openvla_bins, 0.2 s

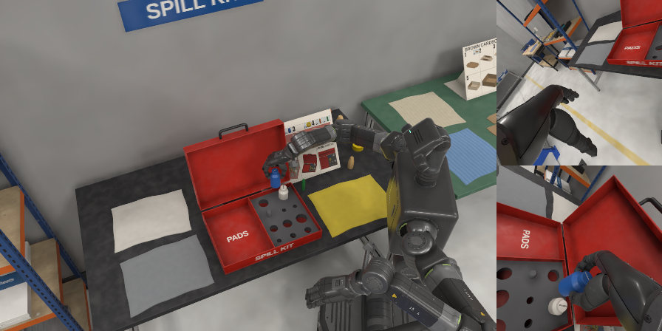R 116 44 1748, 5 70 71, -98 -12 19, 36, tips 14 21 124, 24 72 125, 6 73 125, -10 43 56, -22 41 51. L 242 394 1205, 5 70 71, 98 10 -17, 96, tips 15 12 123, 21 -106 124, 4 -106 125, -13 -107 122, -28 -104 102. Base. Camera 1484, -5 -70 -71

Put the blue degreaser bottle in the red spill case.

107 141 131 128 128 128 56 128 128 128 128 128 128 128 128 128 128 128 128 128 128 128 128 128 128 128 128 128 255 128 128 128 128 128 128 128 128 128 128 128 128 128 128 128 128 128 128
